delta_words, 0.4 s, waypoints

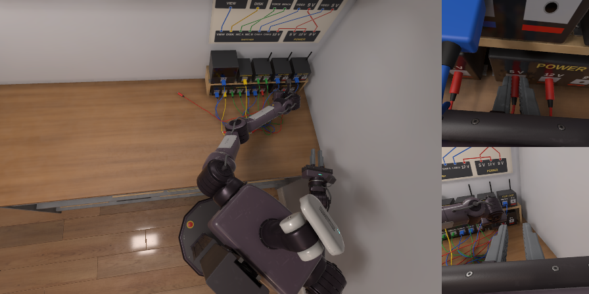R 523 889 298, 16 9 98, 99 0 -16, 20. L 462 1106 728, -8 70 71, 99 0 12, 11. Base. Camera 1149, 12 94 32, 99 -12 0

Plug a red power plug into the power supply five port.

R right 0 L up 1 near 2 tipaway 0 open 10
